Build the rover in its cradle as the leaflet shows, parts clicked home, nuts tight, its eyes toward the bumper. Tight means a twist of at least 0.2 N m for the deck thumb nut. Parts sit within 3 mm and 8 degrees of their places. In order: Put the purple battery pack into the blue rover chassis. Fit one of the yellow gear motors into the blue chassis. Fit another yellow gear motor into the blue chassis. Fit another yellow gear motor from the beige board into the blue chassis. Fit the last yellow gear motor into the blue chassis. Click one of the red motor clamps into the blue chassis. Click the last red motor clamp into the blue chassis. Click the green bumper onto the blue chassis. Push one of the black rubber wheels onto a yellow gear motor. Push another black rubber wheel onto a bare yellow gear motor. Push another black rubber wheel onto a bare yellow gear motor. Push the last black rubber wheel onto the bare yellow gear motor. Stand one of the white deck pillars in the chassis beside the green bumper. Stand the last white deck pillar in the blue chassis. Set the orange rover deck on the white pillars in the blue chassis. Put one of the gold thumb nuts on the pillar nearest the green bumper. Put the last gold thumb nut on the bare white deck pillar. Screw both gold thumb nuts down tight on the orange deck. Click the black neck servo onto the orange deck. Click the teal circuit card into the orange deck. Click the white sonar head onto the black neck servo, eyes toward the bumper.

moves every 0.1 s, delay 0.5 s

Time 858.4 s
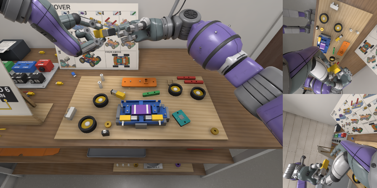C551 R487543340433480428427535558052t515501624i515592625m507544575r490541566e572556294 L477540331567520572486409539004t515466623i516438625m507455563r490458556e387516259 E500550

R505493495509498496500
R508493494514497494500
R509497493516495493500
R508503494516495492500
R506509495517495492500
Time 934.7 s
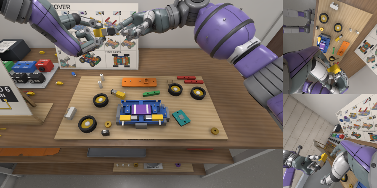C551 R492544336440514421426527561052t515501624i515592625m507544575r490541566e575549296 L477540331566520572486409538005t515467624i516440625m506455563r490457556e388516259 E500550

R503515495517495492500 L500510511487486497500
R503516495517495492500 L500516509487486497500e508494509
R504516495518495492500 L500520508487485497500
R503516495518495492500 L500521507488485496500
R503516495517495492500 L500522507487486496500
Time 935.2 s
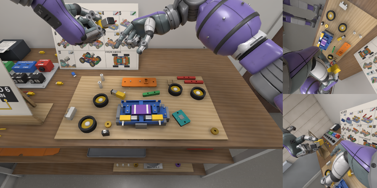C551 R494554334451545425423518561052t515501624i515592625m507544575r490541566e577547295 L476538338552531579472418551005t515467624i516440625m506455563r490457556e392513265 E500550

R503516495517495492500 L500521508487486496500
R503516494517495493500 L500521508487486497500
R503517494517494493500e511497496 L500522508487486497500
R504517494517495492500 L500521508488486496500
R504517494517495492500 L500521508488486496500e509501510
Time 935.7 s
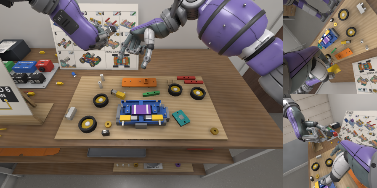C550 R497563332466573440420510559052t515501624i515592625m507544575r490541566e581546294 L475549342534548581453434558005t515467624i516440625m506455563r490457556e395512270 E500550

R504516493517495493500 L500520508487486496500
R504517493517495493500 L500521508487486497500
R504517492517495492500 L500522508487486497500
R505517492517495492500 L500521509488486496500
R505518492516495493500 L499521509488486496500
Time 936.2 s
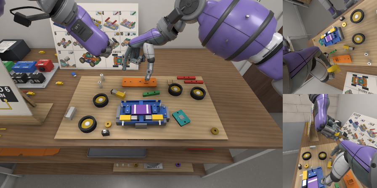C551 R499573330482591464415504553052t515501624i515592625m507544575r490541566e586545292 L474561346517564575434451557005t515467624i516440625m506455563r490457556e400514275 E500550

R504518494512497495500 L499521509488486497500
R502518496508498496500 L500521509487486497500e512507511
R501512498 L500522509487486496500e512507511
L499521510488486496500
L499521510488485496500
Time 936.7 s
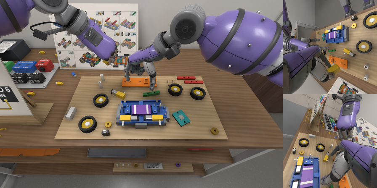C551 R502581327495599490411500546052t515501624i515592625m507544575r490541566e591546290 L474572350506578562419467549005t515467624i516440625m506455563r490457556e404516280 E500550

L499523510487485497500
L499522510487486497500
L498521511488486496500
L498520512488486496500i505525489
L498520512488486496500
